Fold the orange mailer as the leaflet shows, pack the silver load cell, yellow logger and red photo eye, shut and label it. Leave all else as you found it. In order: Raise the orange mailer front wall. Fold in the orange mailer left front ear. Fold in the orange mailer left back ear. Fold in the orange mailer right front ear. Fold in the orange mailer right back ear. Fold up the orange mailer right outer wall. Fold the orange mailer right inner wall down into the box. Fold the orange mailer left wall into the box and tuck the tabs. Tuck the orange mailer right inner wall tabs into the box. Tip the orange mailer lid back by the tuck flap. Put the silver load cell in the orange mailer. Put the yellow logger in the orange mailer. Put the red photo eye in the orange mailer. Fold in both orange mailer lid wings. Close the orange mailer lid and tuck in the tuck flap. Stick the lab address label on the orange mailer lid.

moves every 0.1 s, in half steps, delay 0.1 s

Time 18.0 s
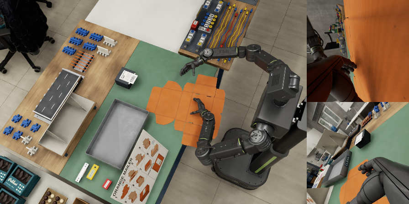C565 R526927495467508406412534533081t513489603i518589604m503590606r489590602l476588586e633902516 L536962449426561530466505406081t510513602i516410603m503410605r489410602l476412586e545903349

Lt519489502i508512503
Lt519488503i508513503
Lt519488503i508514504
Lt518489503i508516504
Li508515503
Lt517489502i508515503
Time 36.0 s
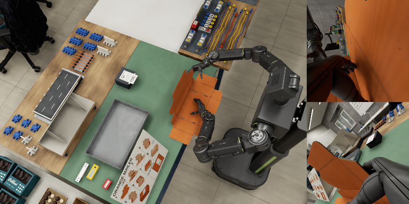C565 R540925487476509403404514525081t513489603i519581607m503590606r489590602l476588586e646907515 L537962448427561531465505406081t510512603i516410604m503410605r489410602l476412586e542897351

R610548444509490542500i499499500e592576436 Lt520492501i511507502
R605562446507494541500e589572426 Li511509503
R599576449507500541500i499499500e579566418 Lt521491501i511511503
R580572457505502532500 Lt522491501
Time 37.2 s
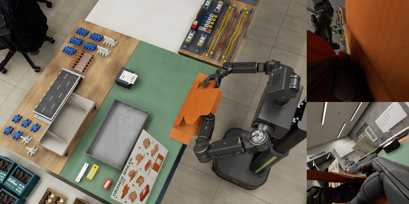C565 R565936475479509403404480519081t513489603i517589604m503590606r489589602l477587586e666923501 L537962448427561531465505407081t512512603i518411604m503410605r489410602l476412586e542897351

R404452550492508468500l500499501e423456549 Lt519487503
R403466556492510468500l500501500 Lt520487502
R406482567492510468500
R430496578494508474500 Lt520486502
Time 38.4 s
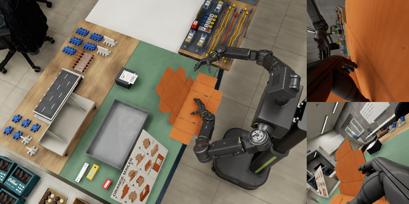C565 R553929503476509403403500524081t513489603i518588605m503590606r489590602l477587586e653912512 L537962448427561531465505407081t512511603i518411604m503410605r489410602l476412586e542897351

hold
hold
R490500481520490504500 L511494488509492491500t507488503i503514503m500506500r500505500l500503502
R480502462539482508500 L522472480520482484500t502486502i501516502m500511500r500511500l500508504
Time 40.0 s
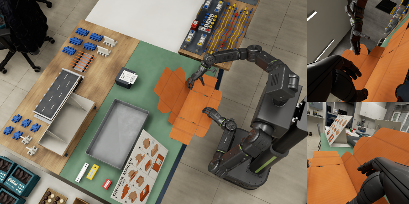C565 R542937474503589454408484463081t513489603i518587605m503590606r489590602l477587586e636903515 L559952432439571535541566437033t513482604i518437605m503436605r490434602l477433592e565920333

R482556438557474513500 L552528463534468480500e619552470
R483564440557476513500 L549558470524478486500e619544474
R485584448547480510500 L507570492513488493500e591532493
R489598462535484508500 L460560515e541520513
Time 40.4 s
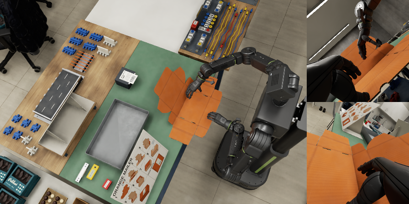C565 R538948465501599487416493446081t513489603i518587605m503590606r489590602l477587586e627904512 L567957427441571538559570459039t513486604i517435606m503434606r490434602l477433592e584930328

R495588479520490504500 L450536520
R498564492 L470514513
R502534496 L494484503
L504460500
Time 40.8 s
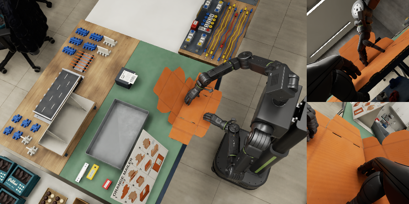C565 R537961461498600498420497440081t513489603i518587605m503589605r489590602l477587586e623908506 L560963429441571538560570461040t512487604i517435606m503434606r490434602l477433592e589932330

L500448500
L491444504499500497500
Rm502500501 L482444508495500493500
Rt502501500 L473446512492500486500t500496500
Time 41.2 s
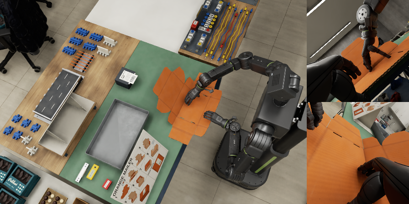C565 R537961461497600498420497440081t512489603i518587605m502589605r489590602l477587586e623908506 L560955430442572538560570461043t513490604i517435606m503434606r490434602l477433592e589932329

L464452516490502481500t500495500
L459460521492504477500t500494500e454490518
Rt502502501 L453468522494508474500t500492500
L448476524497510473500t500489500
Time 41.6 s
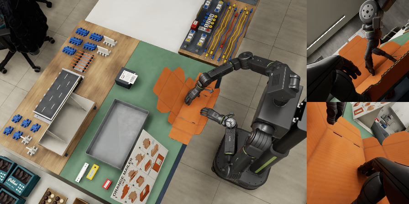C565 R537961461497600499420497440081t512488603i518588605m503590604r489590602l477587586e623908506 L554948433451580535567560456046t513493605i517435606m503434606r490434602l477433592e584931331

Rt502502501m502500502 L444486524498510471500t500488500
L443494526500508470500t500487499
L441504525500508470500t501487499
L444512524501508473500t501487499
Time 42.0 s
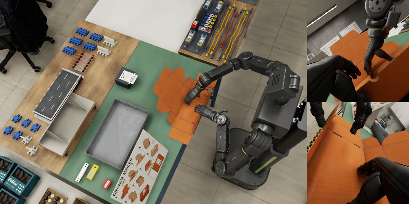C565 R537961461497600498420496441081t512489603i518588605m503590605r489590602l477587586e623908506 L546946437468588536574547452043t512491605i517435606m503434606r490434602l477433592e574927334

L445520522501506478500t501487499
Rt502502500 L451524519501504485500t501488498
Rm503500501 L465520513500502491500t501489498
hold
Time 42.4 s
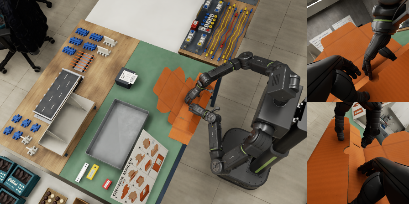C565 R537961461497600498420496441081t512489603i518588605m503590605r489590602l477587586e623908506 L538949441480591537577538449037t513485604i517435606m503434606r490434602l477433592e568924336

Rt503503501 Lt500492499
Rm503499501
Rt503504501
Rm503498501 L497506496501498503500
Rt503505501 L513494473500496512500t499491499e512498474
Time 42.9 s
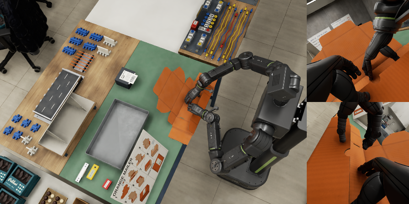C565 R537961462497600499420497441081t513490603i518588605m503591605r489590602l477587586e623908506 L537949441482591537577536448039t514486604i517435606m503434606r490434602l477433592e567924337

Rt503506501 L529484443500494521500e527498446
Rt503505501 L540484415502492530500t497495499e542494423
Rt502504501 L541494401502490533500e555490409
Rt501503500m501497502 L528510395512492527500t498501500e557474397
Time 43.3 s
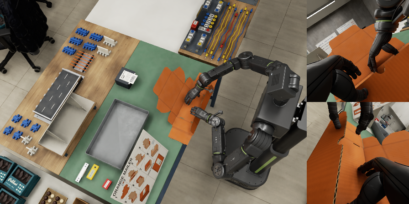C565 R537961462497600499420497440081t514490603i518588605m504591605r489590602l477587586e623908506 L541946431469588537574546451032t513479604i517435606m503434606r490434602l477433592e571923330

L515522394521498516500t498503500
L500530400530504503500t499504501
Rm502497502 L492532407535510494500t500505501
Rt502504501 L485534414538514489500t501505501
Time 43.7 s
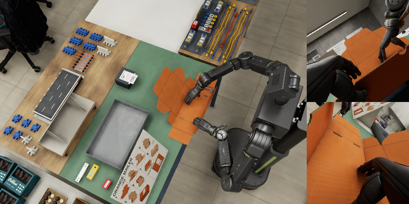C565 R537961462497600499420497440081t513490602i518588605m503591605r489590602l477587586e623908506 L543949414461579547570559460035t511482604i517435606m503434606r490434602l477433592e580917311

Rt502503501m502496502 L485534423537514486500e526448441
L490526447525510488500e517468466
Rm502497501 L495514472513506493500
Rt501504501
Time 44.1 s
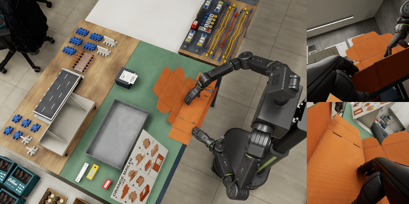C565 R537961461497600498420496441081t513490602i518588605m503590606r489590602l477587586e623908506 L541954402471571564571561466039t512486605i517435606m503434606r490434602l477433592e585908300

hold
hold
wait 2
L476496507495500488500t500503500i500497500m500498500r500498500l500497500
L452490517488500475500t500509500i500492500m500492500r500492500l500492500
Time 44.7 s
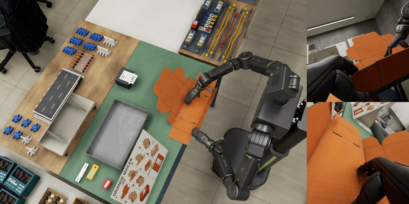C565 R537961461497600499420497441081t513490603i518588605m503590605r489590602l477587586e623908506 L541954402471570565571561466039t512486605i517435606m503434606r490434602l477433592e585907299

L435486523484502466500t500513500i500487500m500487500r500488500l500489499
L434484525483502465500r500490500
L437488532484502466500l500496498
L444494540485500469500
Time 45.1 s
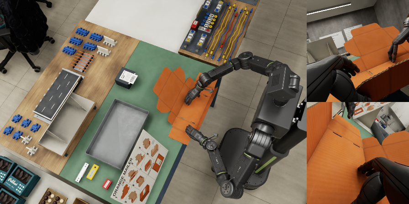C565 R537961461497600499420497441081t513490603i518588605m503590605r489590602l477587586e623908506 L532953405484579560580546461062t512498605i517423606m503423606r490423602l477422591e575903302

L451500551487500470500
L463502559486500472500
Rm502496501 L475504566487500474500t501498500
L489504569487500477500
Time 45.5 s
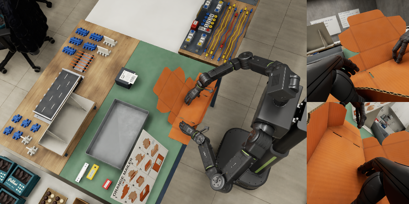C565 R537961461497600499420497441081t513490603i518588605m503590605r489590602l477587586e623908506 L524953413499585553587527458068t512502604i517421606m503421606r489421602l477423591e562900311

L506506567491500484500
Rm502497502 L522506564495500488500t502497500e474518556
L534508558e487524548
L545510550
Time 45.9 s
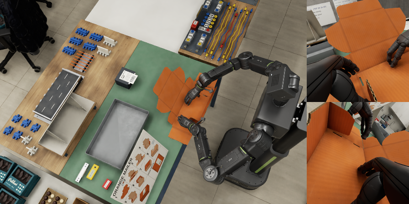C565 R537961461497600499420497440081t513489602i518588605m503590605r489590602l477587586e623908506 L524954425509587548589514457067t512501604i517421606m503421606r489421602l477423591e554902322

Rt500504500 L555514537
L559514526
Rt500504501 L542510514
Rm502496502 L515504501498500499500
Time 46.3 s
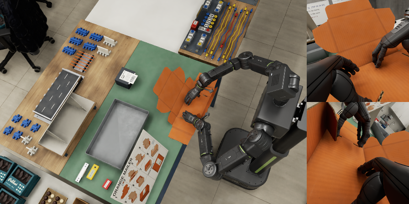C565 R537961461497600499420497441081t513490602i518588605m503590605r489590602l477587586e623908506 L532956432510587547589513457064t513498604i517421606m503421606r489421602l477423591e555907327

L470498472493500487500t501502501
Rt500505501 L434494441489502478500
L414492412491504475500
Rt500504501 L412490399496508477500t499501500
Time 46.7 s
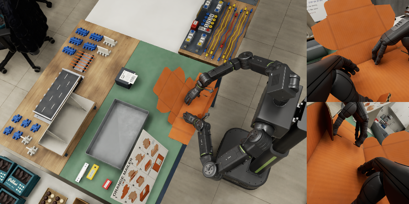C565 R537961461497600498420497441081t513490602i518588605m503590605r489590602l477587586e623908506 L530956429515588544589507456065t514499605i517421606m503421606r489421602l477423591e554904325

L414490398500512479500e478406456
L417492406502516480500e478414474
L411496430498520478500
L408502463493524476500
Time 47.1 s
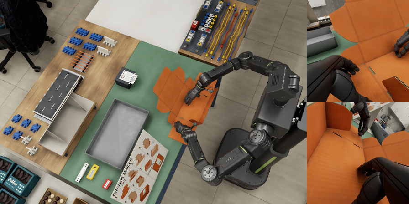C565 R537961461497600499420497441081t513490602i518588605m503590605r489590602l477587586e623908506 L516955411530586541586494449066t513500605i517421606m503421606r489421602l477422591e550888317

L410504494489528471500
L420504513487532470500
L446502544489528474500
L478502573492520482500
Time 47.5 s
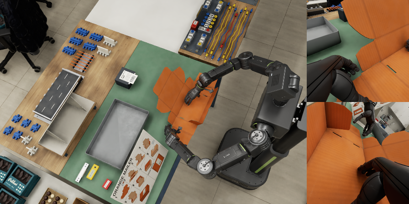C565 R537961461497600499420496441081t513490602i518588605m503590605r489590602l477587586e623908506 L501956407550582530575477438066t513500605i517421606m503421606r489421602l477422591e544888329

L516496559
L541488520e499484486
L559484489501492510500
Rt499504500m501496501 L567484482507482520500
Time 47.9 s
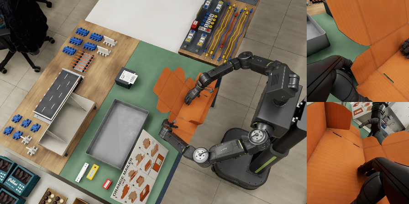C565 R537961461497600498420497441081t513490603i518588605m504590605r489590602l477587586e623908506 L501955415559578522567469433067t513500605i517421606m503421606r489421602l477422591e540889340

L572486494510472528500
L573488508510470531500
L575490525510472528500i501502500
L575490539508474527500
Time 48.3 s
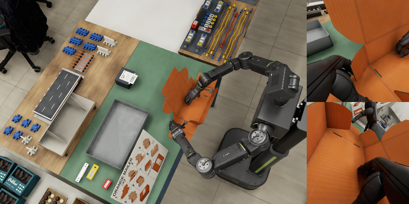C565 R537961461497600499420497441081t513490602i518588605m503590605r489590602l477587586e623908506 L512953414542585532580482442067t513500605i517420605m503421606r489421602l477421590e544883325

L563492551502478526500
L549494561495482525500i501502500
L532500570489488519500
Rt500503501m502497502 L520508575484494516500t500501500
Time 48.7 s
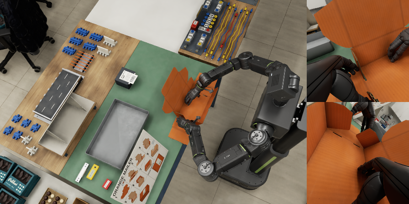C565 R537961461497600499420497441081t513491602i518588605m503590605r489590602l477587586e623908506 L523952422523590537588496453067t513500605i518421605m503421606r489421602l477421590e546888324

L504516575484498512500t500490501i500506501m500503500
Rm503497502 L491522570486498508500t501479500i499511501m500506500e480518587
L488520551491498504500t502474498i499513500m500507499
L493512526494500503500t500508499i500493500m500498500
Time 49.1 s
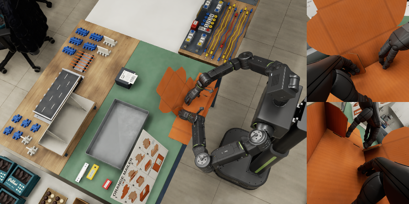C565 R537961461497600499420497441081t513491602i518588605m503589605r489590602l477587586e623908506 L524954434515594530590499456053t512492606i517428606m503424606r489421602l477421590e543894337

L506502501495516504500i501488499m500495500
R505516498 L521498486493536505500m500494500
L531496481491550509500t500508499i501494499
L534498484489556512500m500499500
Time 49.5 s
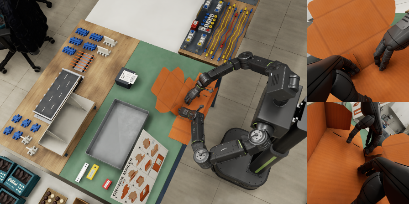C565 R537961461497600499420497441081t513491603i518588605m504590605r489590602l477587586e623908506 L525956436515596525586500449062t512497605i518422605m503422605r489421602l477421590e542893341

L535498490488558514500
L534498496488558514500
Rm502497501 L534498500490556515500i500501500e484462512
L532498504490556515500
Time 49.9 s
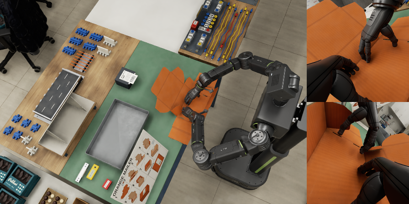C565 R537961461497600499420497441081t513491603i518588605m504590605r489590602l477587586e623908506 L531955434513598513564501423067t513500605i518420605m503421605r489421602l477421590e540888339

L532500504490556515500
L532500504490556515500i500501500
L523500504493542512500
L512498502
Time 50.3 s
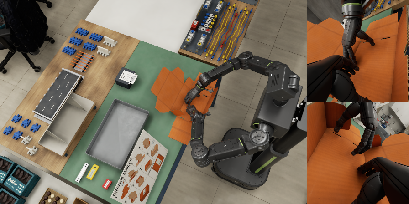C565 R537961461497600499420497441081t513491603i518588605m504590605r489590602l477587586e623908506 L536955434507600503534500406067t513500605i518421605m503421605r489421602l477421590e538882342

hold
Rt499503500
hold
hold
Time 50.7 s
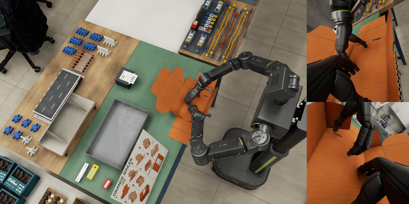C565 R537961461497600499420497441081t513491603i518588605m504590605r489590602l477587586e623908506 L538955434504600501524500403066t513500605i518421605m503421605r489421602l477421590e537880344

Rm501496502
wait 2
L497502501
hold
L500500500
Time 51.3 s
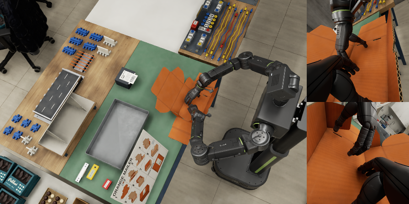C565 R537961461497600499420497441081t513491602i518588605m503590605r489590602l477587586e623908506 L538955435504600501524500403066t513500605i518421605m503421605r489421602l477421590e537880344

hold
hold
hold
hold
R517486514495510502500t499510503i500495500m500493500r500494500l500496502 L491502509499506502500t500506500i500495500m500495500r500494500l500495497
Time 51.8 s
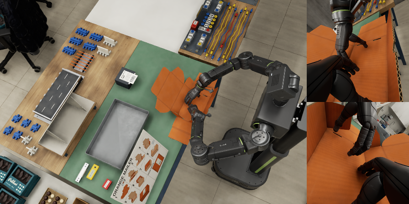C565 R537961461497600499420497441081t513491602i518588605m503590605r489590602l477587586e623908506 L538955435504600501524500403066t513500605i518421605m503421605r489421602l477421590e537880344

R532462529487522507500t500509502m500488500r500489500 L481502517501512503500t500511499i500490499m500489500r500492500l500491495
R546452548480534516500i500497500r500494500l500496502 L478502524501516503500r500492500
R557458559474542522500i500501499m500496500r500495500l500498501 L479500525501516503500r500494500l499494497
R565470565470548525500i500503498m500499500 L479500525501516503500l499496498
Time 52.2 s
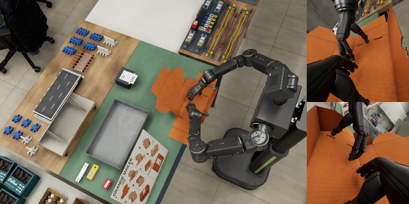C565 R541956467491599492413488453067t513500604i518580607m503579605r490582602l477581590e631908510 L534956437503600501518500402081t512510603i518412604m503411605r489413602l478415588e536878347

R566476566470550525500 L478502524503516504500
R565478565470550525500t500517500i500499500m500495500 L476506523503516504500e495480543
R566480563470550525500t499500500i500506498m500499500 L477512521503516504500e497488544
R567486562470550525500t500496500i500504498m500501500 L483520514
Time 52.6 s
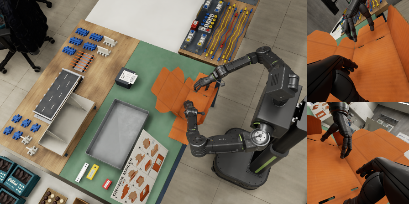C565 R552952478472594480406469484057t513508605i517577607m503577605r490580602l477580590e653909515 L530957442502600501508501400081t512511603i518411604m503410605r489410602l477412586e535875354

R569494561472550526500i500505498 L492528507501506503500
R573498558472550526500t500496500i500503498 L499534502
R578502554472548526500i500503498 L501534498
R589508529477542521500i500504498 L502524496
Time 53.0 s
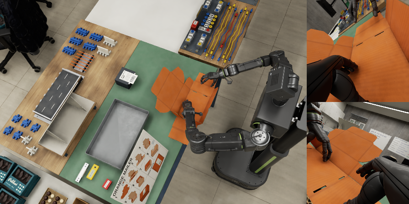C565 R563950488452584475413455518066t513500605i517579607m503579605r490580602l477580590e674913510 L528961444500600502504502400081t513511603i518411604m503410605r489410602l477412586e535876358

R592512498482532515500t500506501i500505499m500498500
R557512454491520509500t501526499i500495501m500493500 L502518496
R515508424495510504500t503542492i500483501m500488499
R489502432t504542487i500478501m500488499 Lt501498501
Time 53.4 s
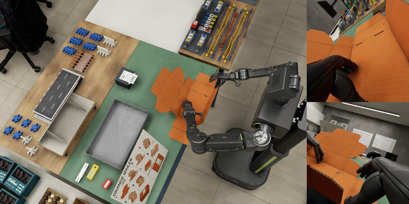C565 R575951486440577477422450537048t513515605i517578607m503574605r490579602l477580590e693919492 L528962444500600503504503400081t512512603i518411604m503410604r489410602l477412586e535877359

R488498459t502475500i500505497m500507500 Lm501500502
Rt503454504 Lt504496502m500499502
Rt502447501
Rt501481498 Lm499498502
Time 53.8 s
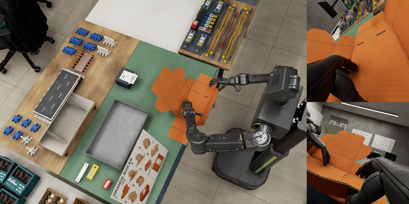C565 R574951479440576477422450538061t513503605i517575606m503577605r490579602l477580590e693925483 L528962444500600504504504400081t511512602i518411604m504411605r489410602l477412586e535877358

Rt499502500 Lt504496502
Rt499510501 Lt505496502
R496502503t499507501 Lm498498501
R495504504 Lt505496502
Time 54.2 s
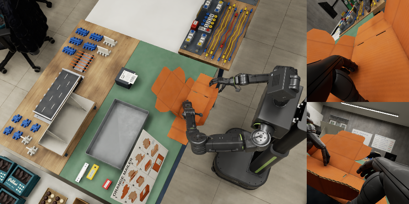C565 R574951479440576477422450538068t513498604i517578605m503579605r490579602l477580590e693925483 L528961444499600504503504400081t511512603i518411604m504411605r489410602l477412586e535877358

R497504505 Lt505495502m498498501
Rt500501500 Lt506495502
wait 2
R494500503 Lt506495502
R476498510499504497500 Lt507495502m498497501
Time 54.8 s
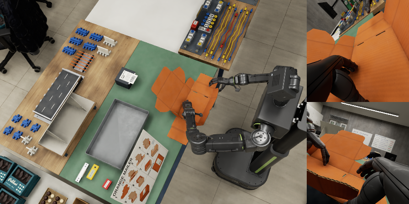C565 R574952479440576477422450538066t513500604i517578605m503579605r490579602l477580590e692925483 L528961444499600504503504400081t511511603i518411604m504411605r489410602l477412586e535877358

R456494517497506496500
R439494519493506484500 Lm497497500
R430496516487504474500 Lt507494502
R428498506483502465500
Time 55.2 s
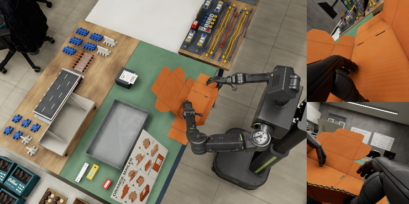C565 R568951481441578477422453541066t513500604i517578605m503579605r490579602l477580590e686927485 L528961444499600504503504400081t512511603i518411604m504411606r489410602l477412586e535877358

R431500496481500464500 Lt508494502
R435502480482500467500
R439504469486500472500
R449506456489500478500t501502501
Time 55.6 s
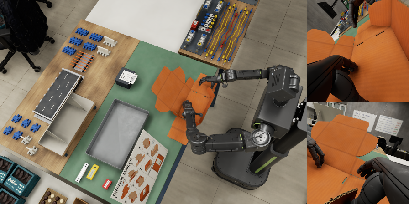C565 R556951481458585469415475545067t512499604i517578605m503579605r490579602l477580590e669929492 L528961444499600504503504400081t512511603i518411604m504411605r489410602l477412586e535877358

R460506448494500485500
R473510442 Lt508493502
R486514438t502502500
R501518436498500499500
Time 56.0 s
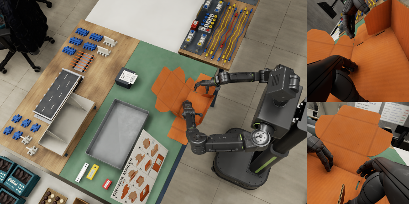C565 R549953472467588465412486546066t512500605i517578605m503579605r490579602l477580590e657933488 L528961444499600504503504400081t512511603i518411604m504411605r489410602l477412586e535877358

R512518440 Lm497497501
R512514461
R507508488498500499500 Lt508493502
R505502541494500490500t501498500 Lt508493502m497497501
